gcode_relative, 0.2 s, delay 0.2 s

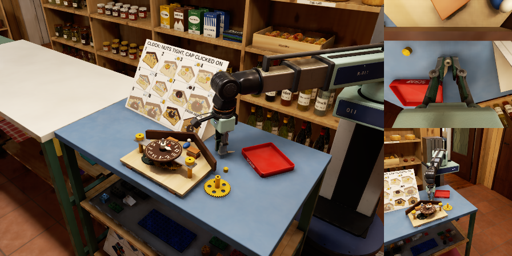R 589 -360 27, 0 0 -100, -49 -87 0, 15. Base. Camera 1303 66 621, -67 -52 -53, -61 79 0

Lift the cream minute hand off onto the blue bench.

G91 G1 X0.0 Y0.0 Z0.9 A0.0 B0.0 C-0.1 S8.8
